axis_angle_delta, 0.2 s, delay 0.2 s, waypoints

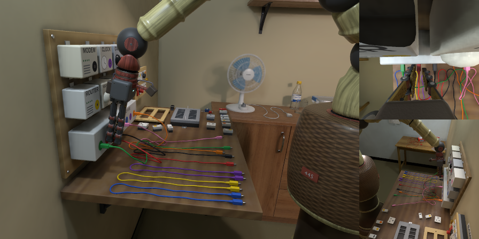R 768 -248 125, 18 -9 -98, -46 -89 0, 18. Base. Camera 859 451 405, -38 -87 -31, -92 38 4

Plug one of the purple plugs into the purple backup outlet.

position: -0.2 0.1 0.5; rotation: -0.74 -0.67 -0.08 0.5
base: 0.0 0.0 0.0
